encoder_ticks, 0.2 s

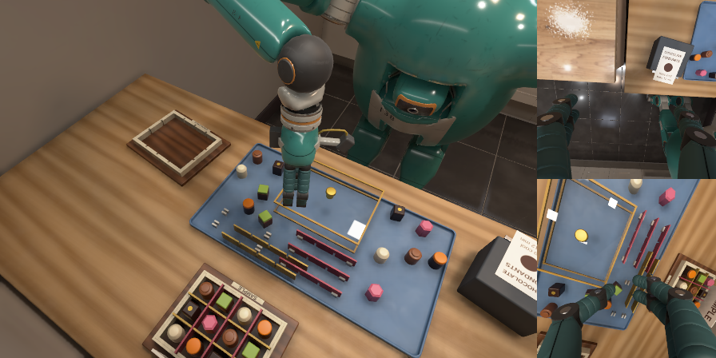R joints 138 65 -98 109 104 -71 44, 516 -109 141, 16 9 -98, 88 43 18, 23, tips 0 -24 146, 12 16 147, -12 16 147. L joints 114 119 -53 110 -61 115 -62, 341 440 295, 0 0 -100, 0 -100 0, 126, tips 0 75 145, 12 -74 147, -12 -74 147. Torso joints 365. Base. Camera 816 25 614, -51 -32 -80, -52 85 -1
3615,2791,936,3289,3230,1245,2546,23,0,-24,146,12,16,147,-12,16,147,3350,3398,1441,3300,1358,3358,1344,126,0,75,145,12,-74,147,-12,-74,147,365,0,0,2048

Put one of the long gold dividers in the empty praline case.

3588,2769,912,3269,3167,1280,2662,12,0,-18,144,12,9,145,-12,9,145,3350,3398,1441,3300,1358,3358,1344,126,0,75,145,12,-74,147,-12,-74,147,365,0,0,2048
